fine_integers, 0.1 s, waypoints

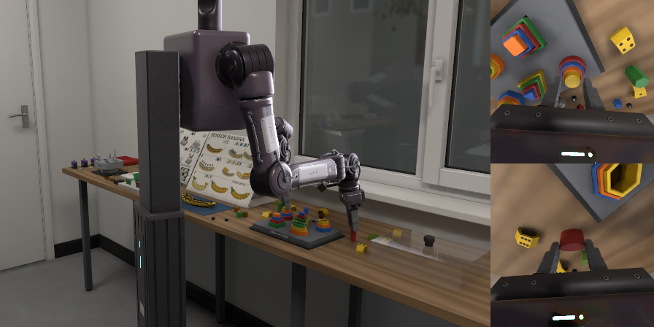R 501 -136 60, 16 -7 -98, 39 92 0, 41. L 395 117 78, 17 -5 -98, 33 94 0, 35. Base. Camera -483 -1344 556, 43 88 -19, 90 -44 1
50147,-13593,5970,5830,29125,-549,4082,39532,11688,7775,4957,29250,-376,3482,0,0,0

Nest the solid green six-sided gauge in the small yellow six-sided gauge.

49343,-13111,10287,5824,29120,-510,3114,40630,14519,9488,4824,29317,-426,3482,4,12,-4
